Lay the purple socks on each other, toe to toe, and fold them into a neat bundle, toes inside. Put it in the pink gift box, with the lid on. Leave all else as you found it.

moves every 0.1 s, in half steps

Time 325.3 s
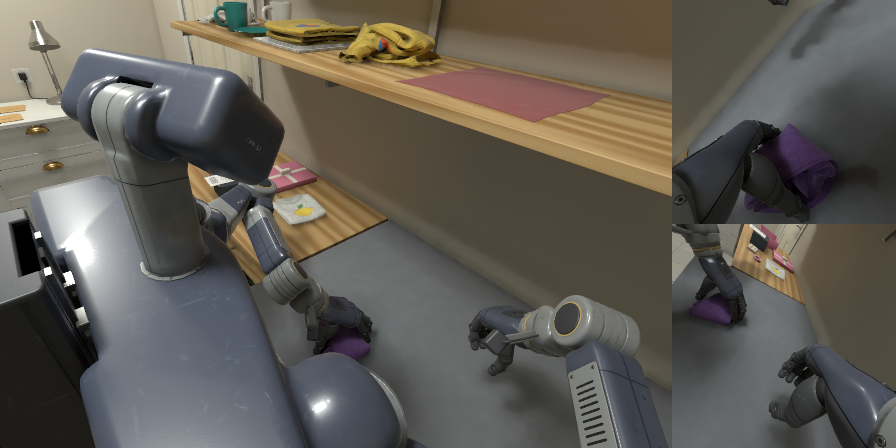C535 R572634349500600500481500598035t515521625i521572625m504572625r487572622l472574609e565593249 L511668380500600501405500469096t515512623i521394624m504394625r488393621l472397603e454612444

hold
Lt500495501i500508501m500506500r500506500l500505502
L498500498t500492501i500506501m500506501r500506500l500505502
Li500507500m500506500r500506500l499505502
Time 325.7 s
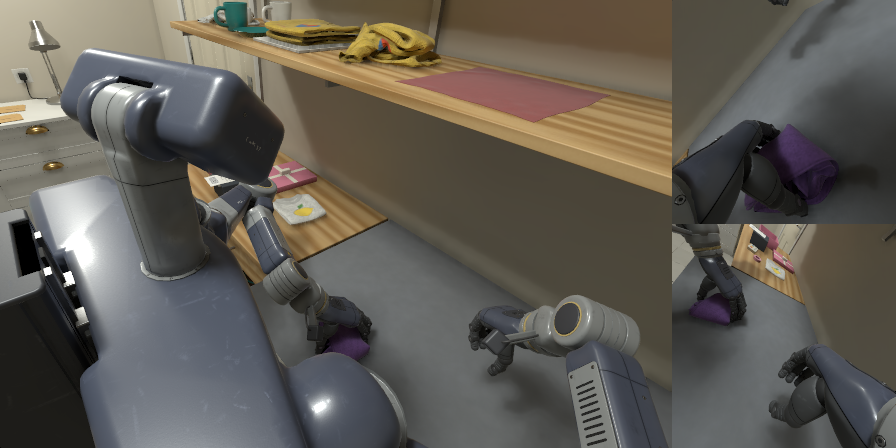C535 R572634349500600500481500598035t515521625i521572625m504572625r487572622l472574609e565593249 L510668380500600501405500469088t515506624i521406626m504399625r488402621l473408608e454612444

Lt500494500i500505500m500506500r500506500l499506502
Lt500495500i500504500m500505500r500506500l499505501
Lt500495500i500505500m500506500r500506500l500503500
Lt500494500m500506500r500506500l499499499
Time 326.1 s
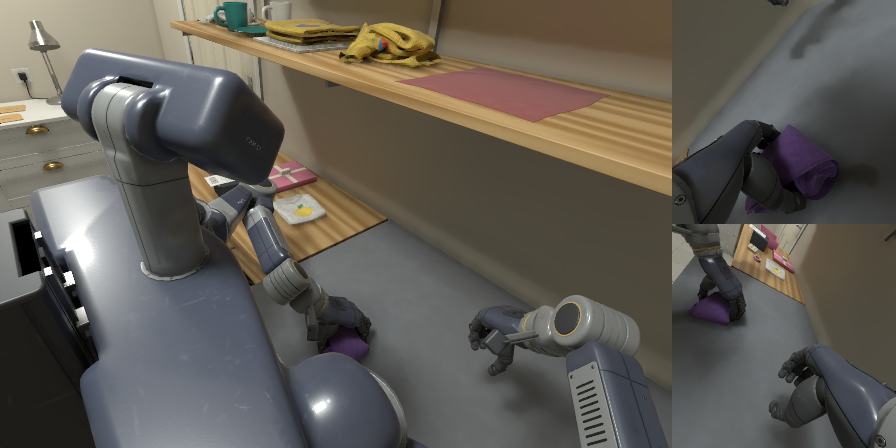C535 R572634349500600500481500598035t515521625i521572625m504572625r487572622l472574609e565593249 L511668380500600501405500469076t515500624i521412625m504405625r488409621l473417611e454612444

Lt500494500i500505500m500506500r500506500l499497498
Lt500494500i500505500m500506500r500506500
Lt500494500i500505500m500505500r500506500
Lt500494500i500505500m500505500r499505500l499492498
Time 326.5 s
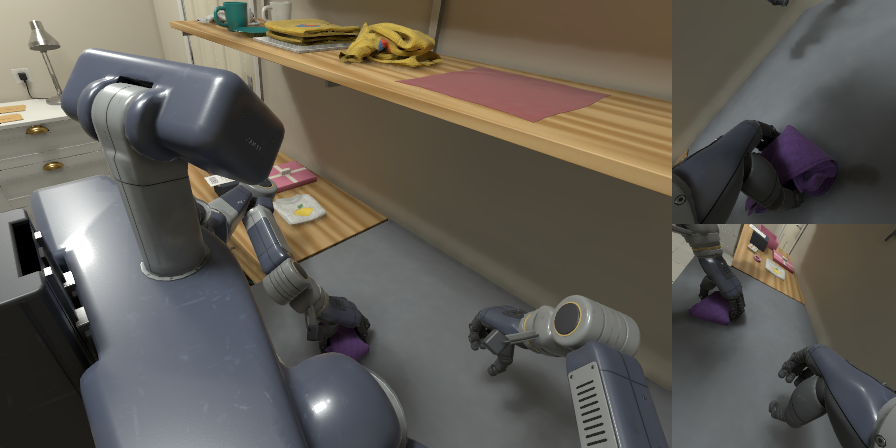C535 R572634349500600500481500598035t515521625i521572625m504572625r487572622l472574609e565593249 L510668380500600501405500469065t515494624i521415625m504412625r488416621l473417611e454612444

Lt500494500i500505500m500505500r499505500
Lt500494500i500505500m500505500r500505500
Lt500494500i500505500m500505500r500505500
Li500505500m500505500r500505500
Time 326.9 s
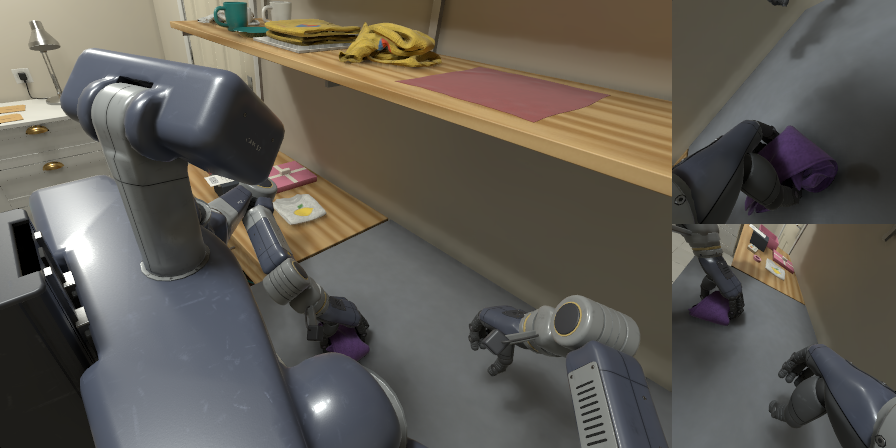C535 R572634349500600500481500598035t515521625i521572625m504572625r487572622l472574609e565593249 L510668380500600500405500469056t515489624i521419625m504418625r487421621l472410609e454612444

Lt500495500i500505500m500505500r500505500
L498502500t500495500i500505500m500504500r500505500
Li500505500m500505500r500505500
Lt500495500i500505500m500504500r500505500
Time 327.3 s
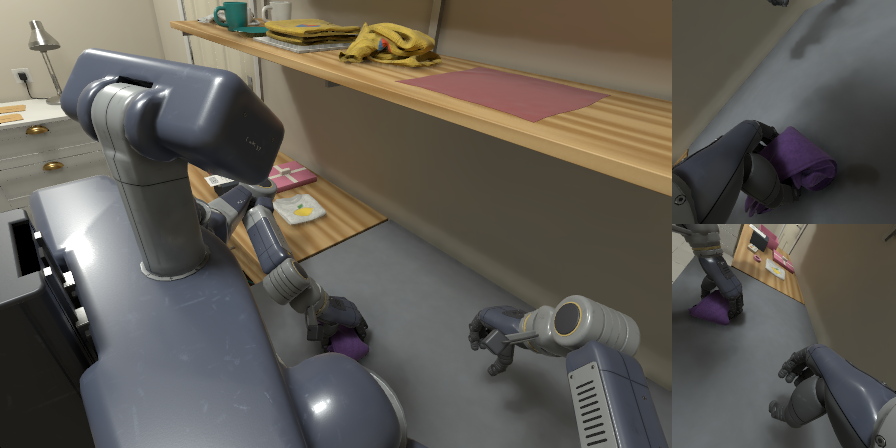C535 R572634349500600500481500598035t515521625i521572625m504572625r487572622l472574609e565593249 L511668380500600500405500469049t515486624i521422625m504423625r487427621l472410609e454612444

Li500505500m500504500r500504500
Li500505500m500504500r500504500
Lt500495500i500505500m500504500r500505500
Li500506500m500504500
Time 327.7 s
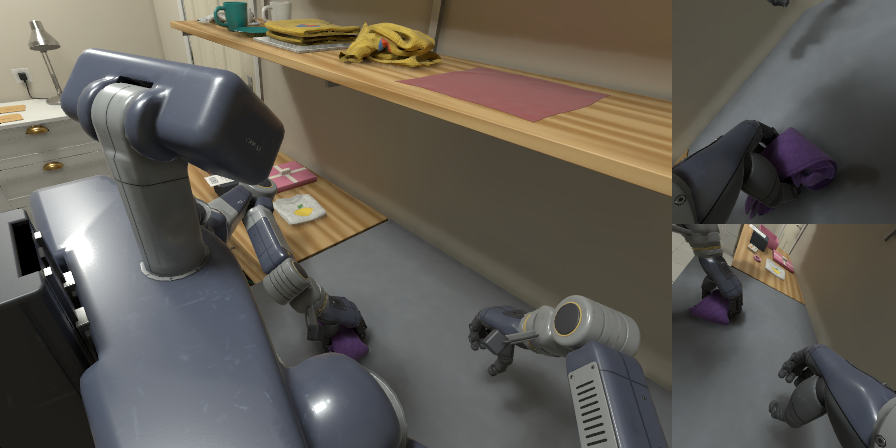C535 R572634349500600500481500598035t515521625i521572625m504572625r487572622l472574609e565593249 L511668380500600500405500469043t515484624i521425626m504428625r487432621l472410609e454612444

Lt500495500i500506500m500505500r500505500
Lt500495500i500506500r500505500
Lt500495500i500507499m500505500r500505500
Lt500495500i500507499m500505500r500505500
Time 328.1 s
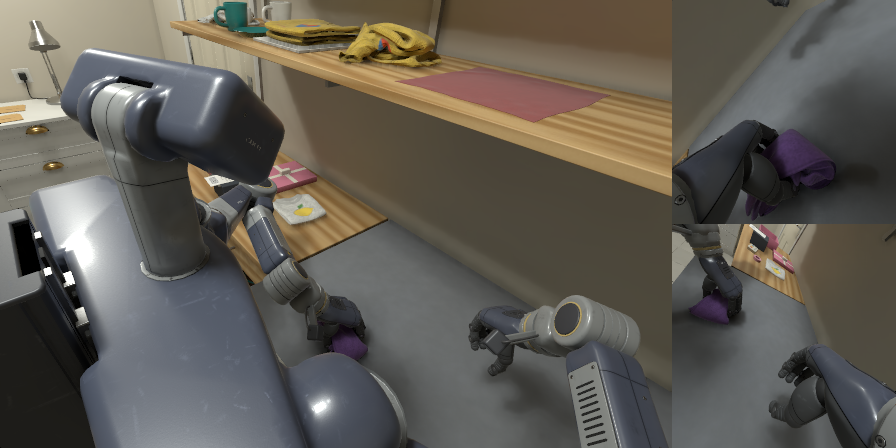C535 R572634349500600500481500598035t515521625i521572625m504572625r487572622l472574609e565593249 L511668380500600500405500469034t515481625i521430626m504433625r487437622l472410609e454612444

Lt500495500i500507500m500505500r500505500
Lt500495500i500505500m500505500r500505500
Lt500494500i500505500m500505500r500506500
Lt500493500i500507500m500506500r500506500
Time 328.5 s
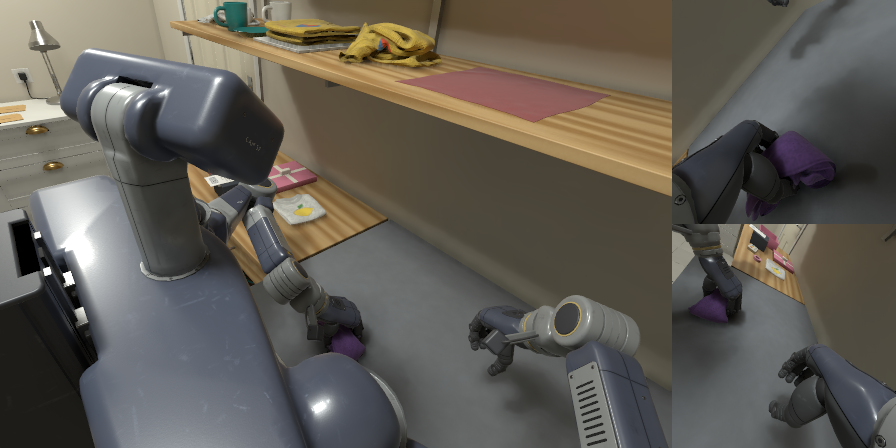C535 R572634349500600500481500598035t515521625i521572625m504572625r487572622l472574609e565593249 L510668379500600500405500469028t515479625i521436626m504437626r487442622l472410609e454612444

Lm500506500r500506499
Lt500491499i500506499m500506499r500507499
Lt500490499i500507499m500507499r500506499
Li500507499r500506500
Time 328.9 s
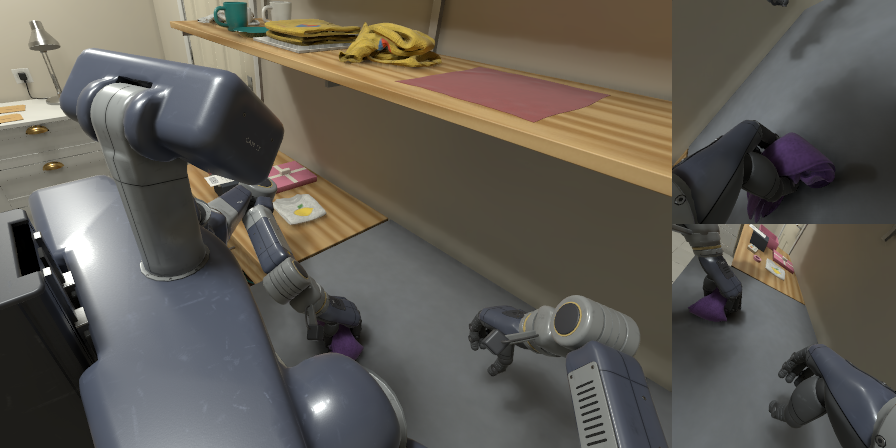C535 R572634349500600500481500598035t515521625i521572625m504572625r487572622l472574609e565593249 L510668379500600500405500469019t515477625i521443626m504443626r487448622l472410609e454611444

Lt500491499m500506500r500506500
Lt500490499i500506500m500506500
Lt500495499m500506499
Li500507499m500502499r501502499
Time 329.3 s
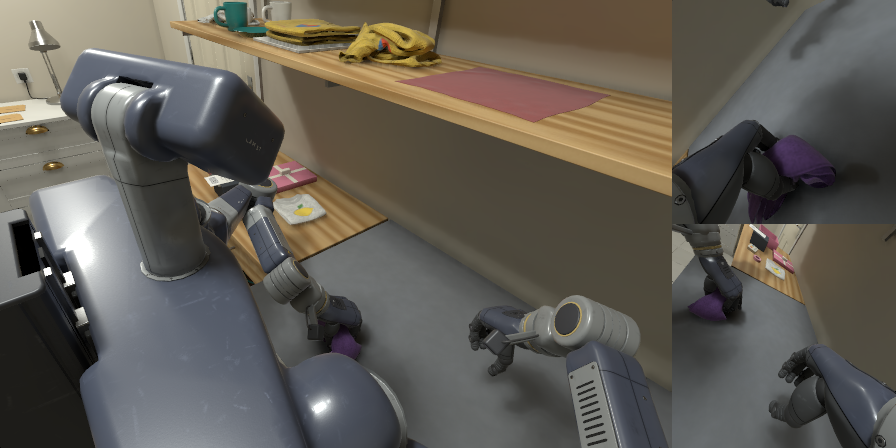C535 R572634349500600500481500598035t515521625i521572625m504572625r487572622l472574609e565593249 L511668380500600500405500469014t516476626i521447626m504447626r487452623l472410609e454611444

Lt499492499i500504499m500502499
Lt501476494i499511496m500506497
Lt503461485i498518491m501510495l501501500
Lt505451476i498524487m501514493l501502501
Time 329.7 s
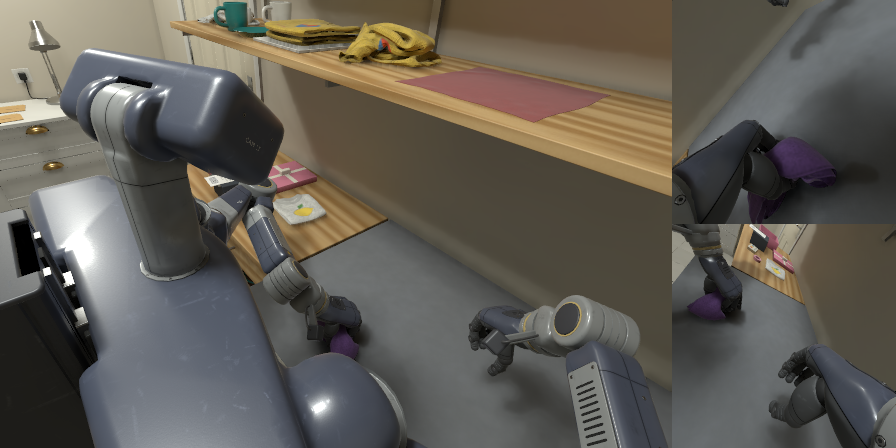C535 R572634349500600500481500598035t515521625i521572625m504572625r487572622l472574609e565593249 L510668380500600501405500469008t516472625i522449626m505449625r487451623l472411609e454611444

hold
Lr502508496l500502501
hold
Li498525487r501507496l500501500
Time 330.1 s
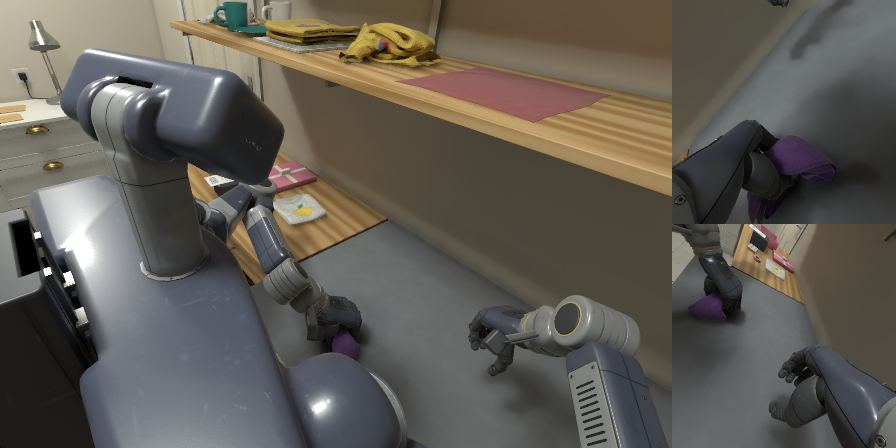C535 R572634349500600500481500598035t515521625i521572625m504572625r487572622l472574609e565593249 L511668380500600501405500469006t516470624i521448626m504449625r488452622l472412610e454612444

hold
Lm501513493l500499500
hold
hold
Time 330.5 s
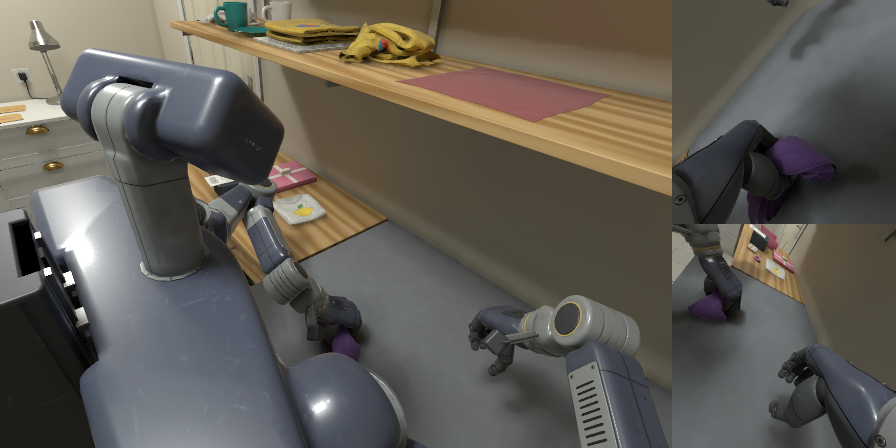C535 R572634349500600500481500598035t515521625i521572625m504572625r487572622l472574609e565593249 L511668380500600501405500469006t516470624i521448626m502450625r487453621l471413610e454612444

Lt505455477i498526487m503512494
L498502500
L500482502
L503458504m499513493e503472506
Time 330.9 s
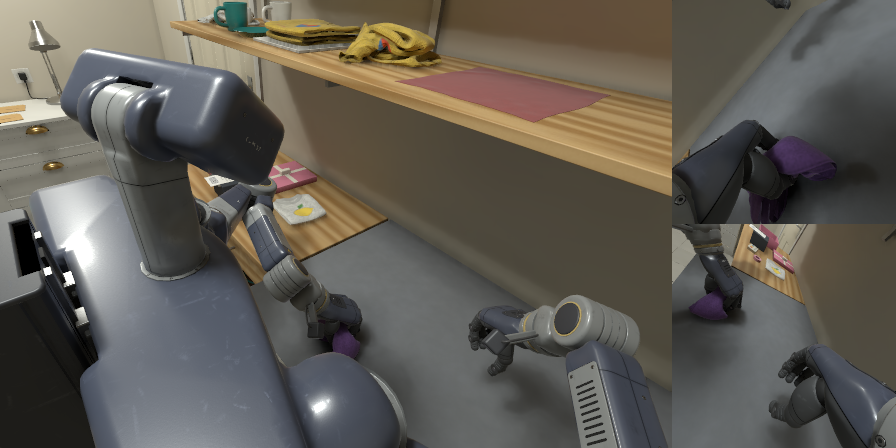C535 R572634349500600500481500598035t515521625i521572625m504572625r487572622l472574609e565593249 L511665380500600500405500469006t516470625i521448626m507449626r487453621l471413610e454611444

L507434507e501458508
L512420510e497456509
L521418519e493456507
L533424527e487460508
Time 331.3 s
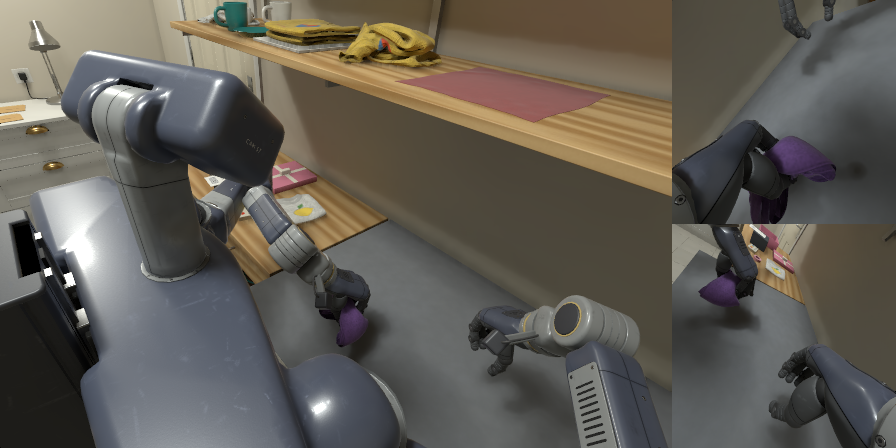C535 R572634349500600500481500598035t515521625i521572625m504572625r487572622l472574609e565593249 L515649383500600501405500469006t516470625i521448626m505449626r487453621l471413610e454602445

L545434537e487468506
L552446544e487476506
L554458548e492486503
L557462549
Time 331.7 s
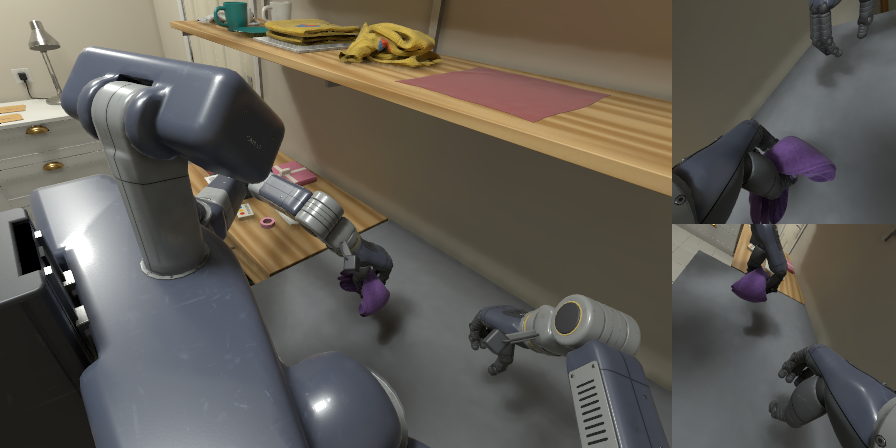C535 R572634349500600500481500598035t515521625i521572625m504572625r487572622l472574609e565593249 L526638393500600500405500469006t516470625i521448626m505449626r487453621l471413610e452596446

L548474543
L536480533
L519488517e502494500
L507494505e502496500
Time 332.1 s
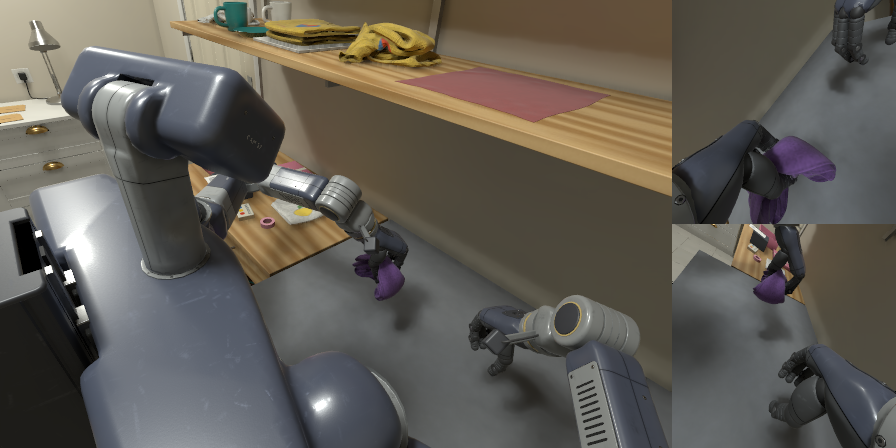C535 R572635349500600500481500598035t515521625i521572625m504572625r487572622l472574609e565593249 L534634399500600500405500469006t516470625i521448626m505449626r487453621l471413610e452595446

Le502500500
hold
hold
hold
hold
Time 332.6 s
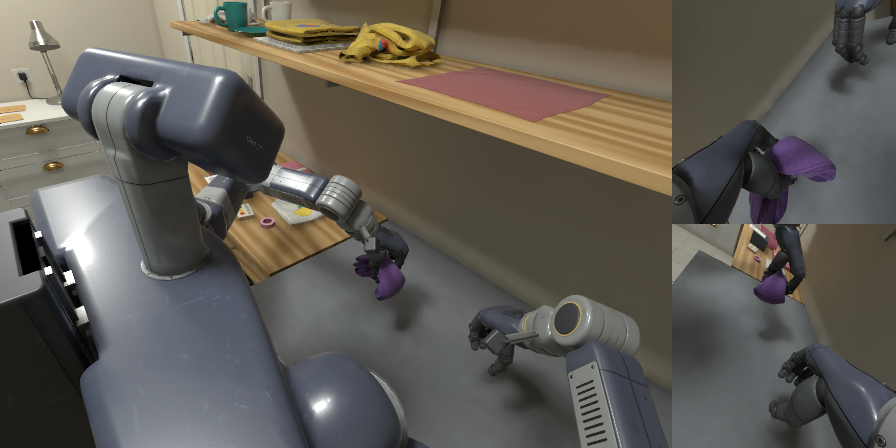C535 R572634349500600500481500598035t515521625i521572625m504572625r487572622l472574609e565593249 L534634399500600501405500469006t516470625i521448626m505449626r487453621l471413610e453594446

hold
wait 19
B496505498
B489515495
B482527491
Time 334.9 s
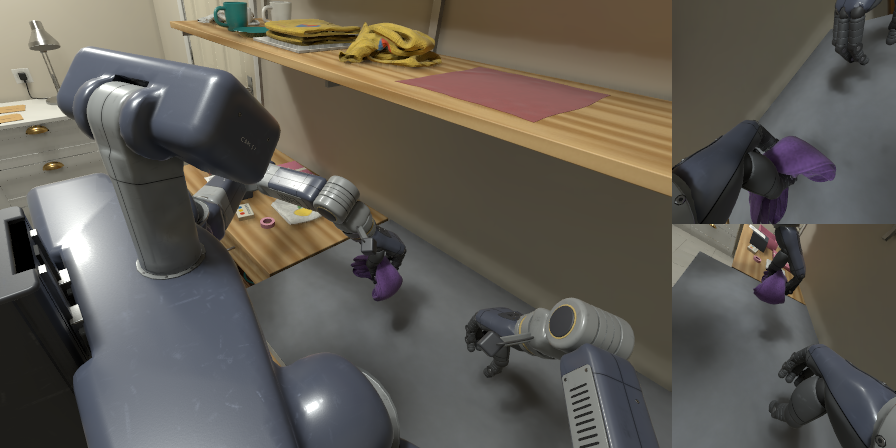C535 R569635349499600501482499598035t515521625i521572625m504572625r487572622l472574609e561593249 L531634399499600501405500470006t516470625i521448626m505449626r487453621l471413610e450594446

B475538488
B469545486
B466549484
B466550483
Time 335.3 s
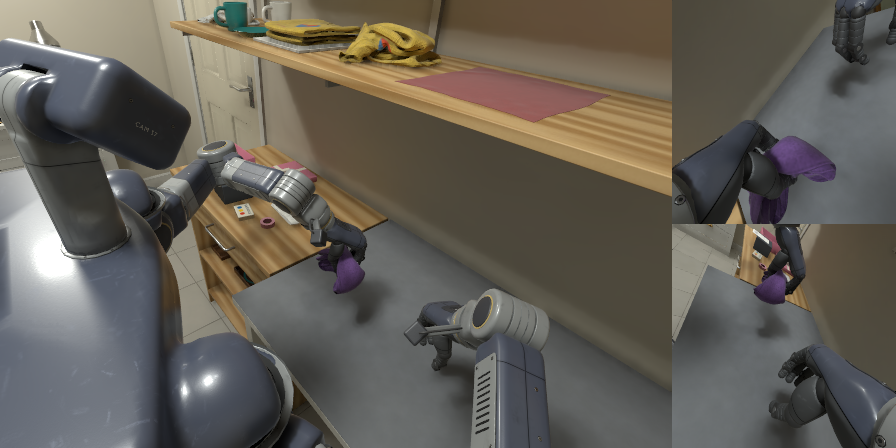C535 R545634351500600500486500599035t515521625i521572625m504572625r487572622l472574609e537593251 L509634403500600500403500474006t516470625i521448626m505449626r487453621l471413610e434595453

B468548484
B471544486
B475536488
B481527491
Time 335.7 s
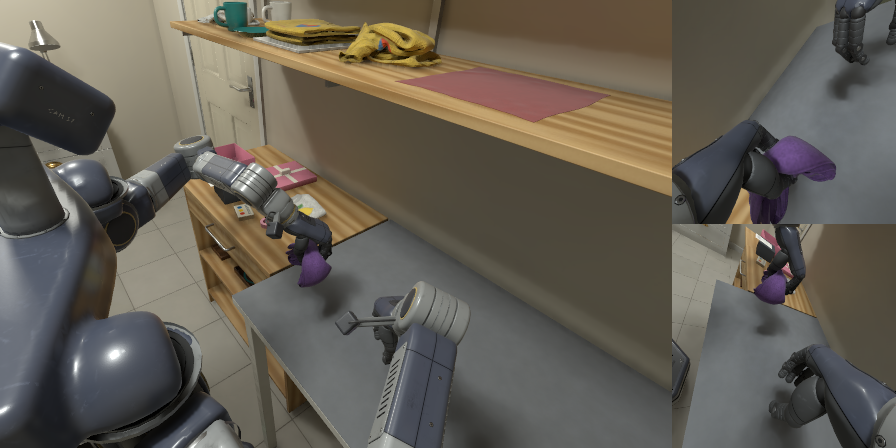C535 R526634354500600500490500600035t515521625i521572625m504572625r487572622l472574609e512593254 L492634407500600500402501478006t517470625i521448626m505449626r487453621l471413610e418595460

B489515495
B497506498
B500506498
B500515495
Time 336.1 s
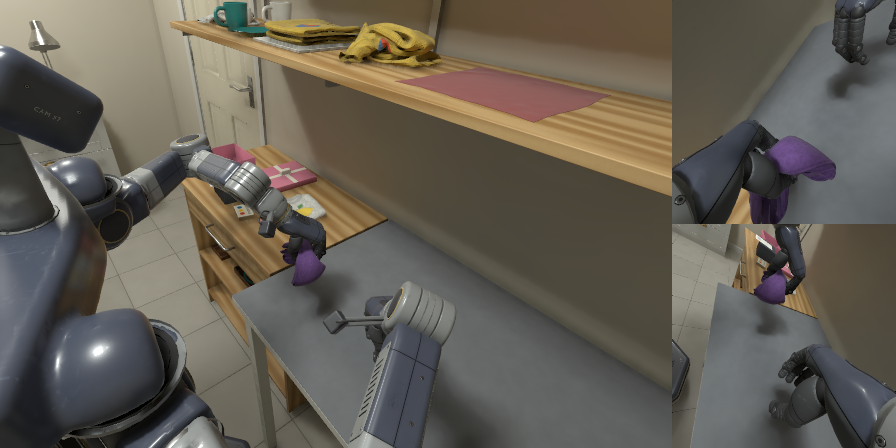C535 R524635354500600501491499600035t515521625i521572625m504572625r487572622l472574609e506593255 L491634407500600501402500479006t517470625i521448626m505449626r487453621l471413610e414595462

B498526491
B497535489
R489494506 B497543487
L496498503498500500500 B497550484
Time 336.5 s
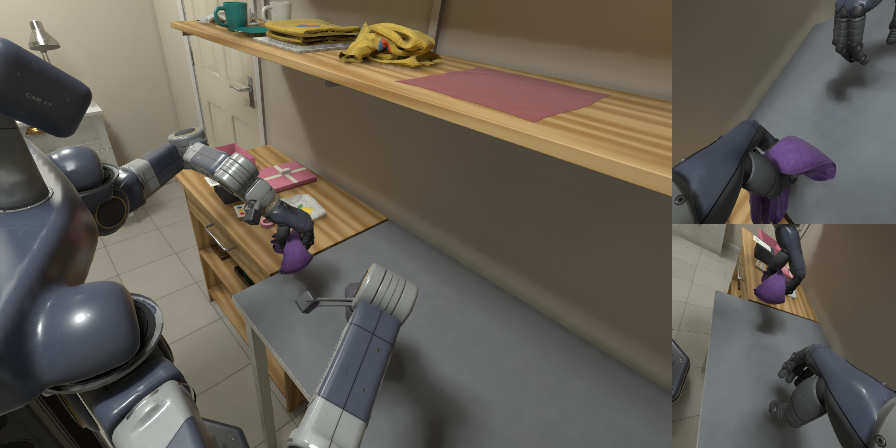C535 R513634363501600500495500600035t515521625i521572625m504572625r487572622l472574609e494593263 L482634418500600501402500483006t517470625i521448626m505449626r487453621l471413610e409595473

B496556481
B496561480
B496564479
B496567478
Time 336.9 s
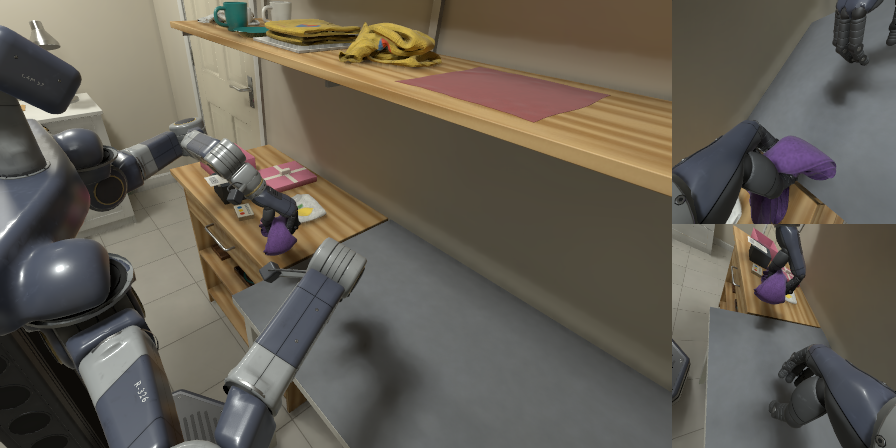C535 R499634378500600500501500600035t515521625i521572625m504572625r487572622l472574609e474593279 L471634434500600500401500489006t517469625i521447626m505449626r487453621l471413610e402595494

B496569478
L498500500 B496569478
Lm500514493 B496567478
Li497527486 B497564479
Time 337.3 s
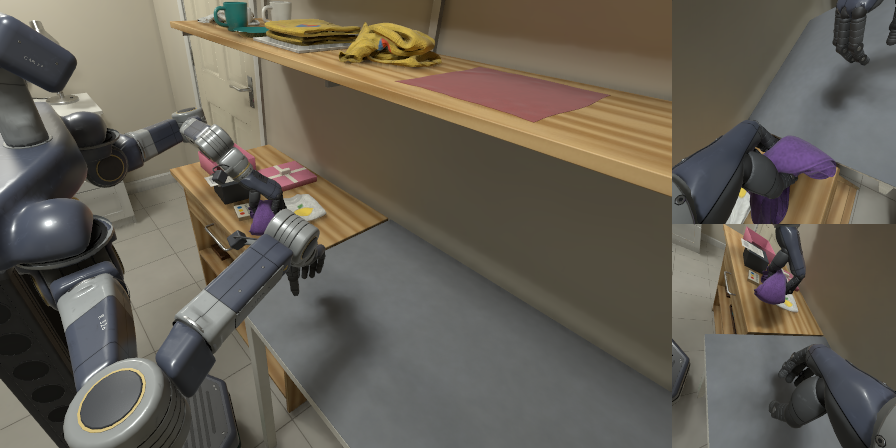C535 R483634395500600500508500600035t515521625i521572625m504572625r487572622l472574609e452593298 L459634454500600500400500496006t518469625i521447626m504450626r487453621l471413610e395595517

B497560480
Li497528486 B497555482
B496549484
Lt503455477 B497542486
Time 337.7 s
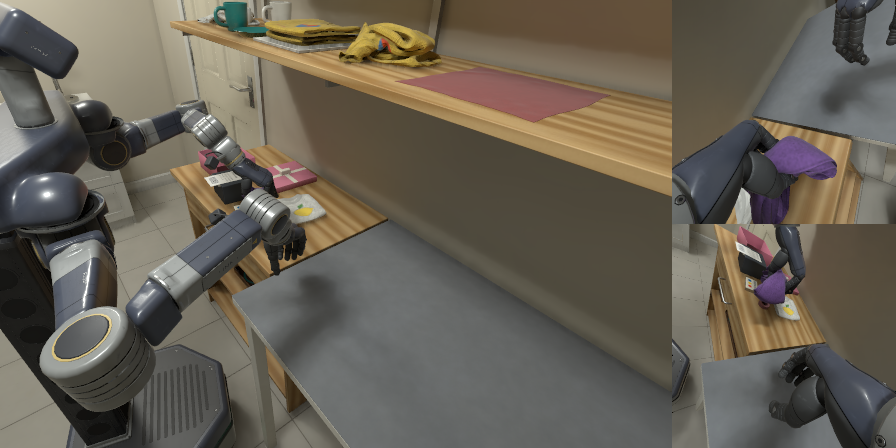C535 R472634410500600500513500599035t515521625i521572625m504572625r487572622l472574609e435593315 L451634469500600500400500501006t518470625i522448626m504450626r487454621l471413610e390595537

B498534489
B498525492
B499516495
hold
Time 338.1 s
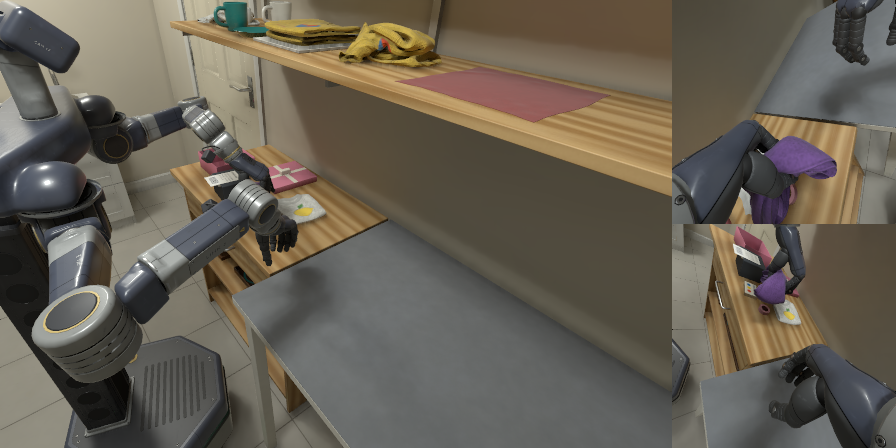C535 R468634416500600500515500599035t515521625i521572625m504572625r487572622l472574609e427593323 L448634476500600500400500503006t518470625i522448626m504450626r487454621l471413610e388595547

Lm502514492
hold
hold
hold
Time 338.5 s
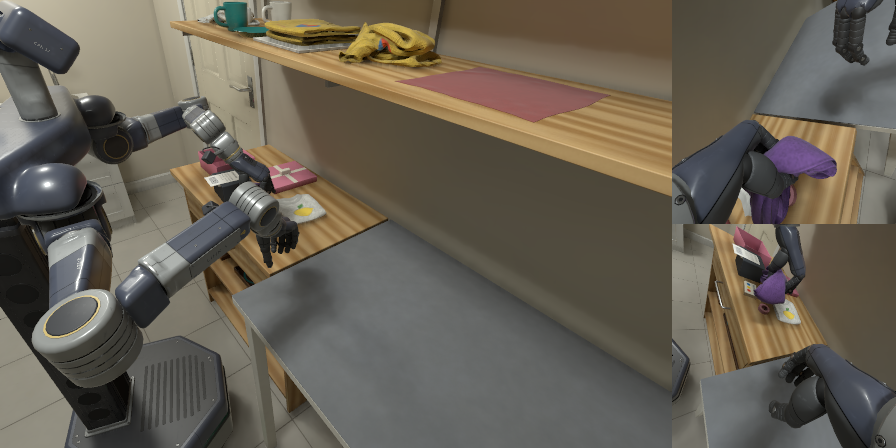C535 R469635415500600500515500599035t515521625i521572625m504572625r487572622l472574609e427593323 L449634475500600500400500503005t518470625i521448626m502451626r487454621l471413610e388595547

hold
hold
hold
L488500524500496500500
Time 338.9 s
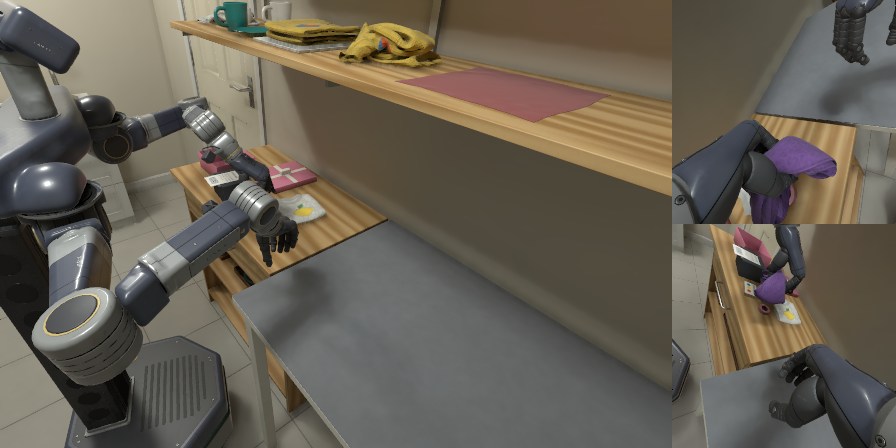C535 R468634415500600500515500599035t515521625i521572625m504572625r487572622l472574609e427593324 L448634476500600500400500503005t518470625i521448626m502451626r487454621l471413610e388595547

L476500551500492500500
L467500568500488500500
L462500579500486500500e421510535
L460500588500486500500e406512534
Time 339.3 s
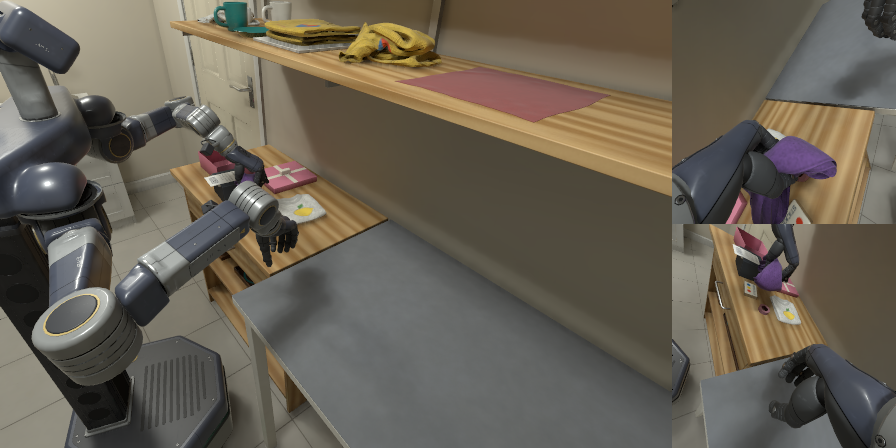C535 R468634416500600500515500599035t515521625i521572625m504572625r487572622l472574609e427593324 L441634492500600500400500493005t518470625i521448626m502451626r487454621l471413610e374597554

L456500592500486500500e397514527
L454502593500484500500e394514519
L457502594500484500500e394516511
L457502594500484500500t504454476e395520503
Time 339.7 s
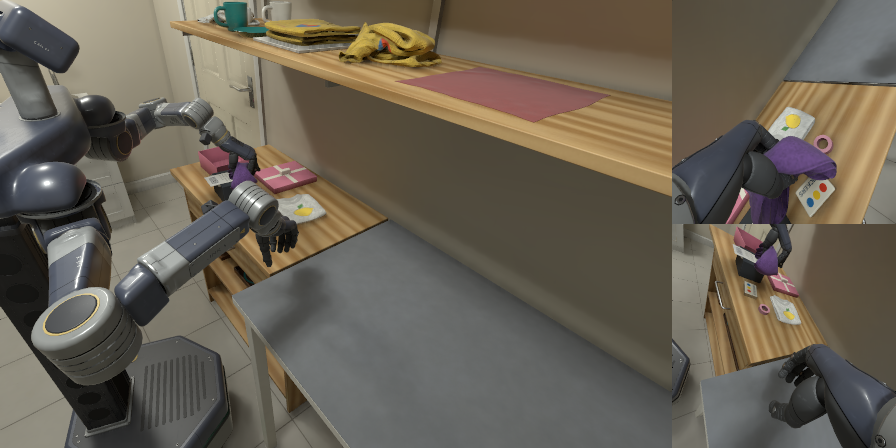C535 R468635416500600500515500599035t515521625i521572625m504572625r487572622l472574609e427593324 L432635512500600499402500482005t517470625i522448626m502451626r487454621l471413610e351601558

L457500594500484500500e404522493
L457500594502484500500e411518486
L456502592502484502500e418514483
L456502592500484502500e424514480
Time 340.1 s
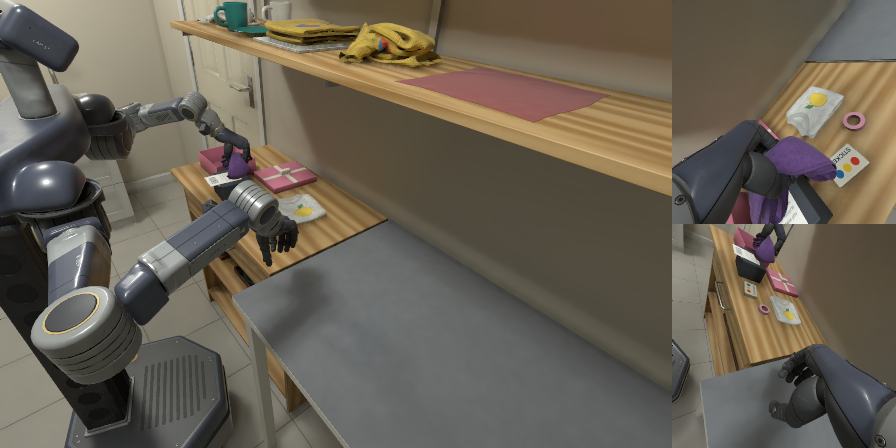C535 R468634416500600500515500599035t515521625i521572625m504572625r487572622l472574609e427593324 L423635532500600500404500471005t517470625i522448626m502451626r487454621l471413610e330605556

L457502594500484500500e431516477
L457500594500484500500e437514476
L457500594502482500500e452510477
L457500594502482500500e458508479
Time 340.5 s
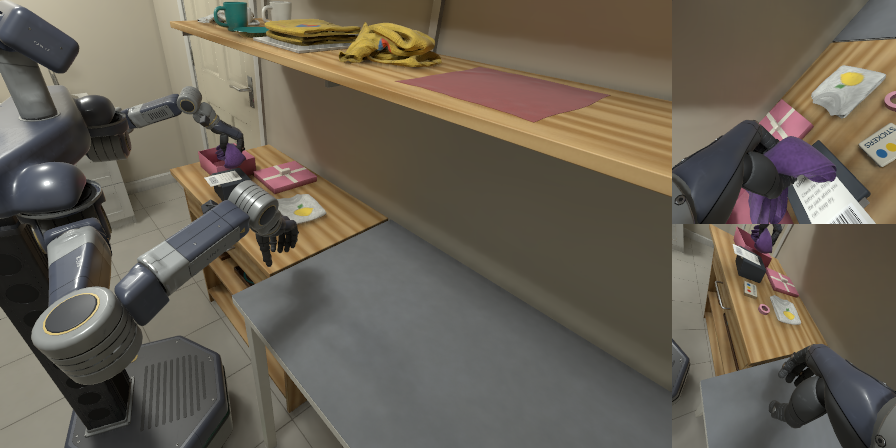C535 R468635416500600500515500599035t515521625i521572625m504572625r487572622l472574609e427593324 L414636553500600500409500459005t516470625i522448626m502451626r487454621l471413610e316608551

L456502592500484500500e462506480
L456500592500484500500
L456502592500484500500
L456500592502484500500
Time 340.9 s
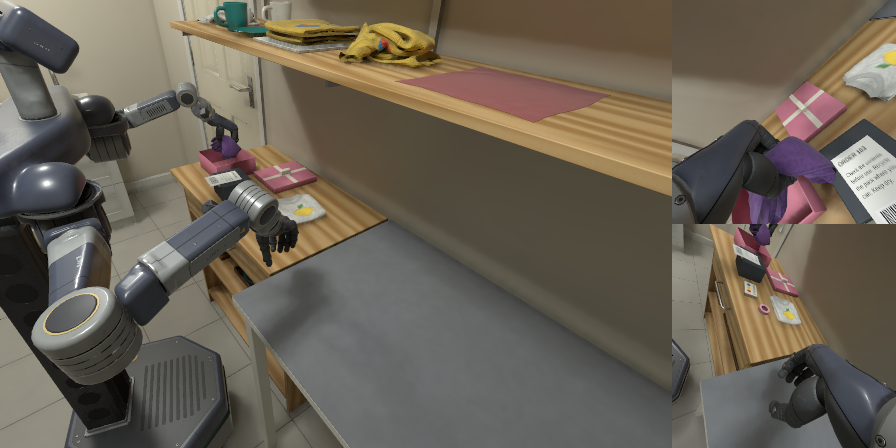C535 R468634416500600500515500599035t515521625i521572625m504572625r487572622l472574609e428593324 L404636574500600499414500449005t516470625i522448626m502451626r487454621l471413610e309610546

L458500592502484500500e489498494
L461500585502484500500e493492497
L464500577500486502500e498494500
L468500564500488500500e502498502
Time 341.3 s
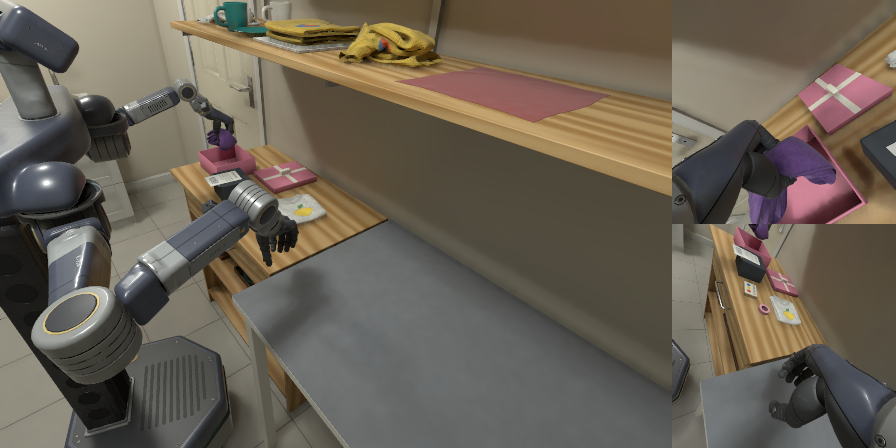C535 R468634416500600500515500599035t515521625i521572625m504572625r487572622l472574609e428593324 L396637592500600499420500440005t515470625i522448626m502450626r487453621l471413610e308610546

L476500551502490500500e502500502
L484498529e502498502
hold
hold
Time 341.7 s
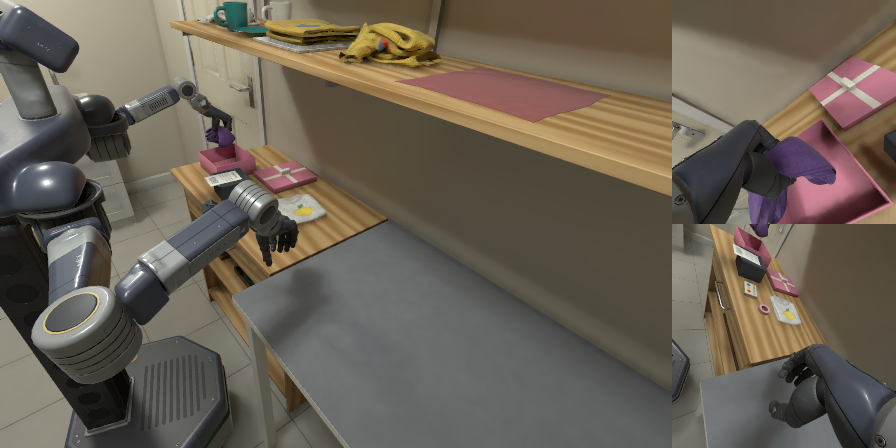C535 R468634416500600500515500599035t515521625i521572625m504572625r487572622l472574609e428593324 L394637598500600500422500437005t515470625i522448626m502450626r487453621l471413610e308610546

L500498498500498500500
hold
hold
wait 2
L499498496
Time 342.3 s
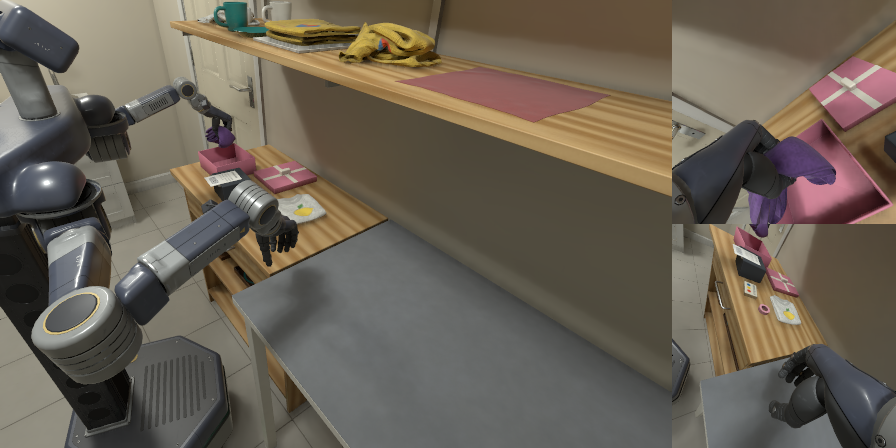C535 R468634416500600500515500599035t515521625i521572625m504572625r487572622l472574609e428593324 L394637598500600500423500437005t515470625i522448626m502450626r487453621l471413610e308610546

L499498494
hold
hold
hold
L500498498
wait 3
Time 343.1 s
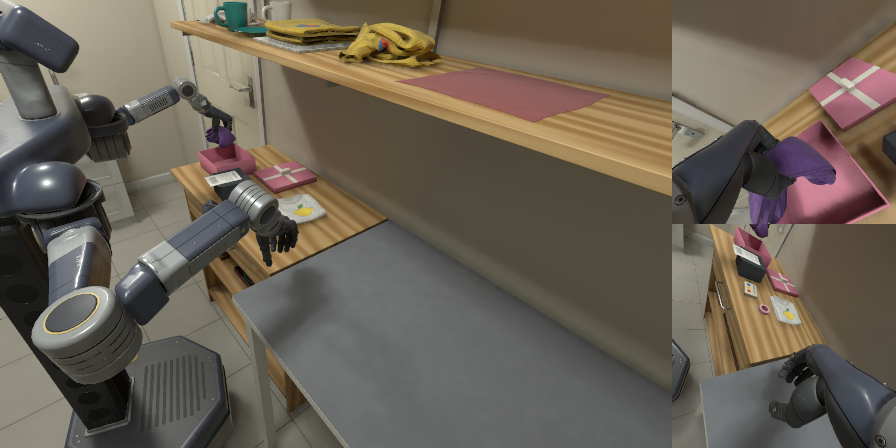C535 R468634416500600500515500599035t515521625i521572625m504572625r487572622l472574609e428593324 L394637597500600500422500437005t515470625i522448626m502450626r487453621l471413610e308610546

L498522498
L498546498
L500562498
L500566498e496532488
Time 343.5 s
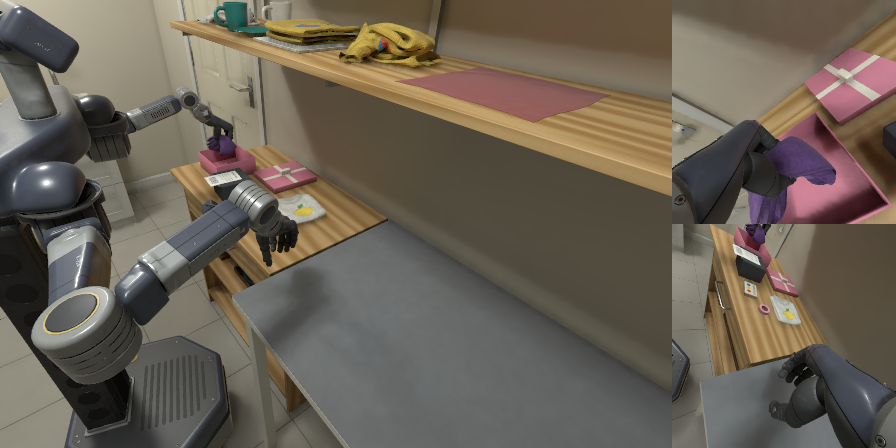C535 R468634416500600500515500599035t515521625i521572625m504572625r487572622l472574609e428593324 L394647597500600500423500437005t515470625i522448626m502450626r487453621l471413610e308615544

L500562498e496528488
L498554498e500528490
L498548498e500526490
L498546498e503524491
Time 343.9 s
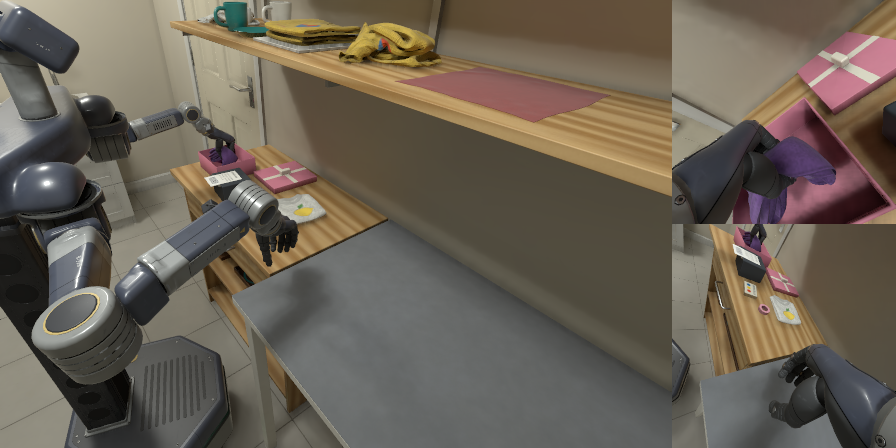C535 R468634416500600500515500599035t515521625i521572625m504572625r487572622l472574609e428593324 L394660597500600500422500437005t515470625i522448626m502450626r487453621l471413610e307621542

L498540498e503522491
L500534498e503518493
L500520498
hold
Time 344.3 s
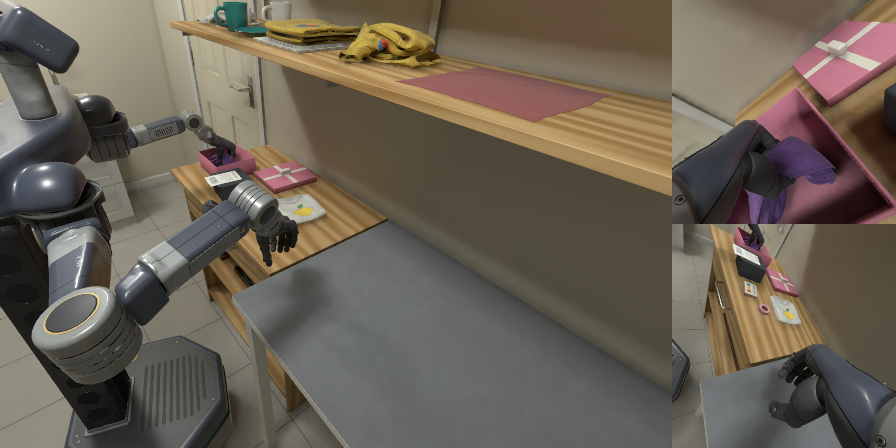C535 R468634416500600500515500599035t515521625i521572625m504572625r487572622l472574609e428593324 L394666597500600500423500437005t515470625i522448626m502450626r487453621l471413610e308625540

hold
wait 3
Lt505459481i497523489m503510494r501501499
Lt502482494i499502498m501493499r498486503
Lt500510500i500477501m500476500r499467503
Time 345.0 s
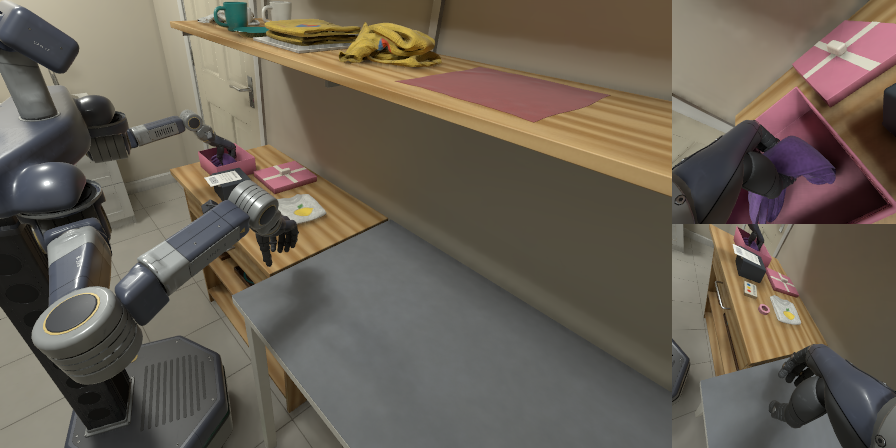C535 R468634416500600500515500599035t515521625i521572625m504572625r487572622l472574609e428593324 L394666597500600500423500437008t515468624i521445627m503445626r486445623l471412610e308625540

Lt500522500i499470499m500473500r499467501l502504500
Lt500527500i499470498m502477499r500475498l501501500
Li499483497m501484498r501493498l501499499
Lt500506499i500495499m501492499r502497498
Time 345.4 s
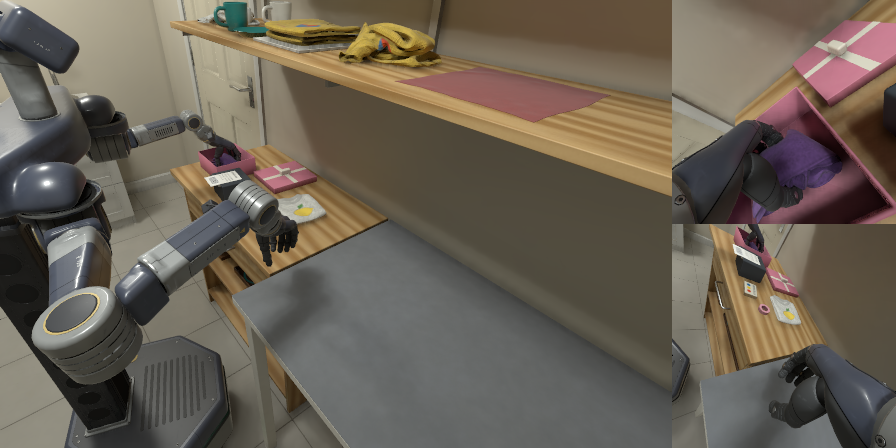C535 R468634416500600500515500599035t515521625i521572625m504572625r487572622l472574609e428593324 L394666597500600500423500437062t515493624i520414625m504417625r486417622l473417611e308625540

Lt500499500i500501500m500497500
hold
Lr500499500
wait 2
L498496500
hold
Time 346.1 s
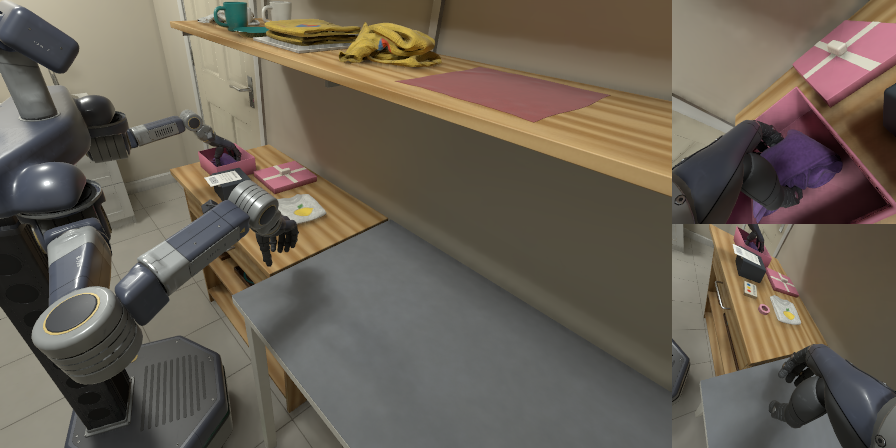C535 R468634416500600500515500599035t515521625i521572625m504572625r487572622l472574609e428593324 L394666597500600500423500437060t515491624i521415625m504416625r488415622l474416611e308625540

hold
L500498498
hold
L500496498
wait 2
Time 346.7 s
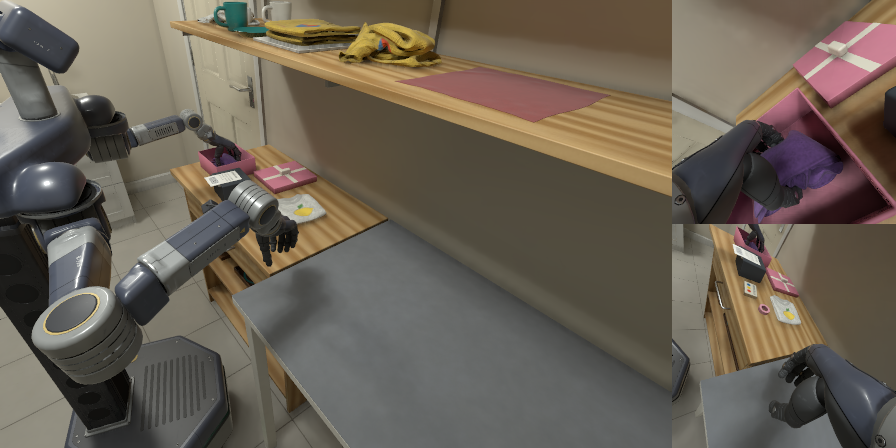C535 R468634416500600500515500599035t515521625i521572625m504572625r487572622l472574609e428593324 L394665597500600500423500437060t515491624i521415625m504416625r488415622l474416611e308625540

L498490498
L498474498
L498454498
L500436498
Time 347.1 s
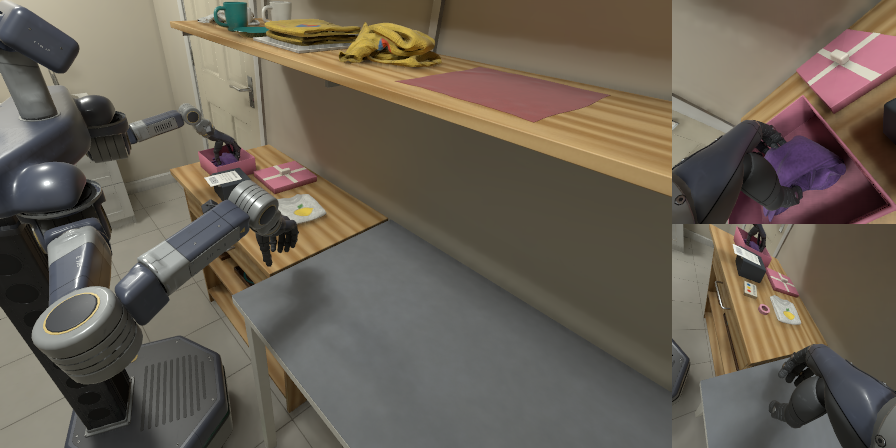C535 R468634416500600500515500599035t515521625i521572625m504572625r487572622l472574609e428593324 L394658597500600500423500437060t515491624i521415625m504416625r488415622l474416611e308622541

L498428498e499458516
L498424498e499454516
L498430498e502460514
L500442498
